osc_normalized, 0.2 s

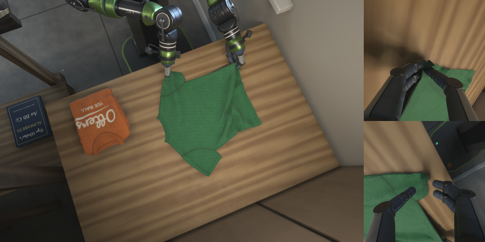R 363 -65 66, 0 0 -100, -84 53 0, 34, tips 0 -26 146, 12 25 146, -12 25 146. L 466 204 34, 39 8 -92, 91 12 40, 0, tips 0 6 146, 12 -3 148, -12 -4 147. Base. Camera 754 -197 973, -18 8 -98, 44 90 0

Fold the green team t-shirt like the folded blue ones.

[-0.035, 0.007, -0.022, -0.002, 0.000, 0.059, 0.46, 0.000, 0.000, 0.000, 0.000, 0.000, 0.000, 0.000, 0.000, 0.000, 0.000, 0.000, 0.000, 0.000, 0.000, 0.000, 1.00, 0.000, 0.000, 0.000, 0.000, 0.000, 0.000, 0.000, 0.000, 0.000, 0.000, 0.000, 0.000]
